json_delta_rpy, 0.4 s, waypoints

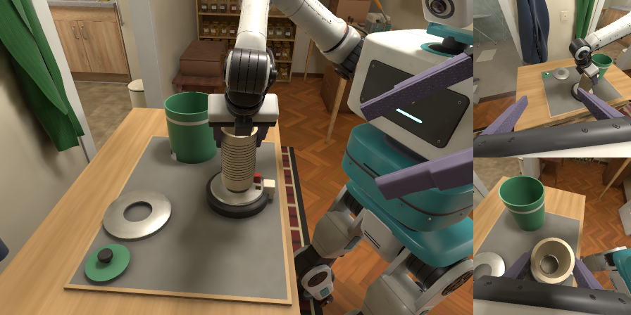R 397 -186 1015, -18 -51 -84, -94 33 0, 81. L 366 144 1209, 60 -49 -63, -57 -82 9, 128. Camera 623 327 1380, -32 -74 -59, -92 38 2

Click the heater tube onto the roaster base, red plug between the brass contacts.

{"right": {"position": {"x": -0.2, "y": 0.9, "z": -13.5}, "rotation": {"roll": 0.1, "pitch": -0.1, "yaw": 0.0}, "grip": 0.56}, "left": {"position": {"x": -0.3, "y": 0.2, "z": 0.1}, "rotation": {"roll": 0.0, "pitch": 0.0, "yaw": 0.1}}}
